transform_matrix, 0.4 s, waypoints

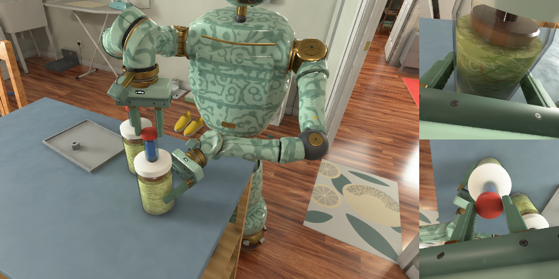R 602 -79 257, 0 0 -100, 27 -96 0, 39. L 600 -79 66, 85 -48 -23, -49 -87 0, 93. Base. Camera 1023 205 594, -77 -25 -59, -33 94 3
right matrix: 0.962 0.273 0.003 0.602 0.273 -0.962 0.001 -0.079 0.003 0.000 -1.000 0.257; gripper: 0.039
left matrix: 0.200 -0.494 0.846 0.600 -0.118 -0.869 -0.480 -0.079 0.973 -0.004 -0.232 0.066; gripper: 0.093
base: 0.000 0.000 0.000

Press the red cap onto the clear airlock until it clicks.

right matrix: 0.952 0.274 0.134 0.597 0.271 -0.962 0.038 -0.082 0.139 0.000 -0.990 0.248; gripper: 0.029
left matrix: 0.193 -0.495 0.847 0.599 -0.114 -0.869 -0.482 -0.079 0.974 -0.003 -0.224 0.068; gripper: 0.086
